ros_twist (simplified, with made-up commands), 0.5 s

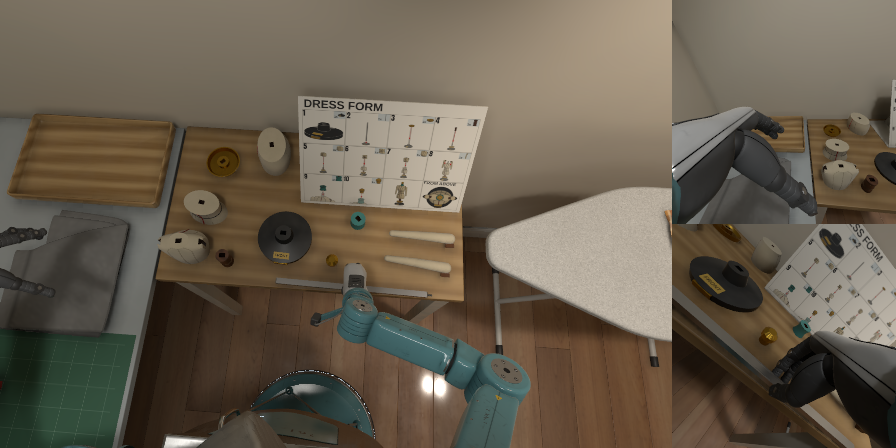R 434 -110 24, 0 0 -100, 100 -2 0, 9, tips 15 33 124, 24 57 126, 6 57 125. L 379 457 322, 24 -52 -82, -91 -42 0, 96, tips 15 12 123, 21 -106 124, 4 -106 125. Base. Camera 224 -95 1095, 33 3 -95, 7 -100 -1

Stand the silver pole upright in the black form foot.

right_twist: {linear: {x: 0.037, y: 0.035, z: 0.140}, angular: {x: -0.39, y: -0.36, z: 0.37}}
right_gripper: {position: 0.000}
right_thumb: {thumb_x: 0.000, thumb_y: 0.000, thumb_z: 0.000}
right_index: {index_x: 0.000, index_y: 0.000, index_z: 0.000}
right_middle: {middle_x: 0.000, middle_y: 0.000, middle_z: 0.000}
left_twist: {linear: {x: 0.000, y: 0.000, z: 0.000}, angular: {x: 0.00, y: 0.00, z: 0.00}}
left_gripper: {position: 0.096}
left_thumb: {thumb_x: 0.000, thumb_y: 0.000, thumb_z: 0.000}
left_index: {index_x: 0.000, index_y: 0.000, index_z: 0.000}
left_middle: {middle_x: 0.000, middle_y: 0.000, middle_z: 0.000}
cmd_vel: {linear: {x: 0.000, y: 0.000}, angular: {z: 0.000}}
